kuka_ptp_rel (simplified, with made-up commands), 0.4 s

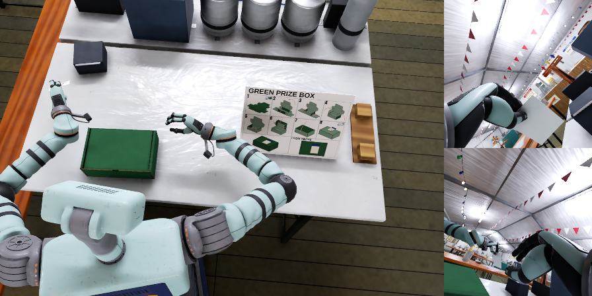R joints 31 61 -43 96 2 45 58, 496 -163 932, 22 90 -39, 46 26 85, 20, tips 12 23 104, 17 55 105, 4 55 105. L joints 57 42 -54 86 -11 -73 114, 707 215 956, 80 19 -57, -56 -13 -82, 0, tips 13 -36 103, 17 -44 104, 3 -44 104. Torso joints 225. Base. Camera -126 -217 2111, 39 -9 -91, -17 -99 2

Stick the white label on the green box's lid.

R: PTP_REL {A1 0.48, A2 -0.31, A3 -0.31, A4 -0.21, A5 -0.04, A6 -0.46, A7 0.27}
R: GRIP(20.0)
L: PTP_REL {A1 0.04, A2 0.09, A3 -0.11, A4 -0.64, A5 -0.19, A6 0.67, A7 0.31}
SET_base({forward -35.8, left -71.8, turn_left 7.81})
